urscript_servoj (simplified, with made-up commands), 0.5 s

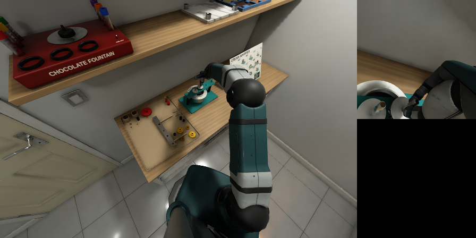R joints -27 50 70 21 2, 699 350 170, 2 3 -100, 90 44 3, 0, tips 16 37 124, 16 56 125, 7 45 62. Torso joints 704. Base. Head 26 58. Camera 2 203 782, 48 23 -85, 43 -90 0
servoj([-0.4784, 0.8659, 1.2279, 0.3745, 0.0280])
rq_move(255)
set_thumb([0.016, 0.037, 0.124])
set_index([0.016, 0.056, 0.125])
set_middle([0.007, 0.045, 0.062])
set_torso([0.704])
set_base([0.000, 0.000, 0.0000])
set_head([0.4457, 1.0116])

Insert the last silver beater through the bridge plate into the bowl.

servoj([-0.4792, 0.8815, 1.2291, 0.3579, 0.0287])
set_thumb([0.018, 0.052, 0.119])
set_index([0.019, 0.041, 0.119])
set_base([0.000, 0.000, 0.0001])
set_head([0.4438, 1.0113])
